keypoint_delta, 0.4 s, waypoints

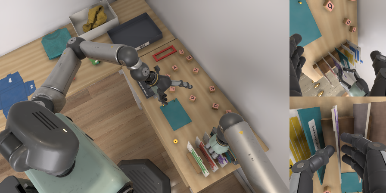R 171 975 221, -2 100 -2, -89 -2 -46, 11, tips 0 -15 145, 23 14 146, 0 14 146, -23 14 146. L 10 874 458, 58 81 -3, 81 -58 9, 123, tips 0 71 145, 23 -70 147, 0 -69 147, -23 -69 147. Base. Camera 1892, -14 88 45, 99 15 0

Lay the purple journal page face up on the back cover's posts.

R500500500491501495510501504t500508500i500494500m500494500r500494500 L500500500497503499504498500t500500500i500500501m500500501r500500501 B500500500
